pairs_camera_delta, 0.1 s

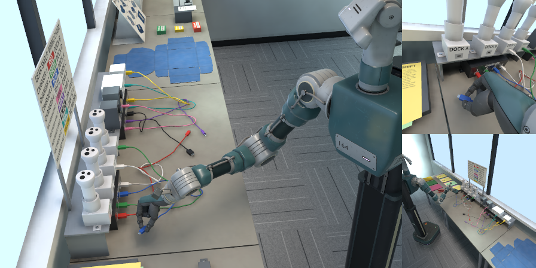R -179 293 1527, -23 94 26, -77 -33 54, 2, tips 16 35 125, 16 59 125, 6 45 63, -10 42 56, -22 42 51. Base. Camera 1168, -5 -82 -57

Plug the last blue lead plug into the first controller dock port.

position x=-1 y=-9 z=-6 rotation rx=+0.1 ry=+1.3 rz=+0.8 grip=-2 thumb thumb_x=+0 thumb_y=+9 thumb_z=-3 index index_x=+1 index_y=-9 index_z=-3 middle middle_x=+0 middle_y=+0 middle_z=+0 ring ring_x=+0 ring_y=+0 ring_z=+0 little little_x=+0 little_y=+0 little_z=+0 | base forward=+0 left=+0 turn_left=+0.0
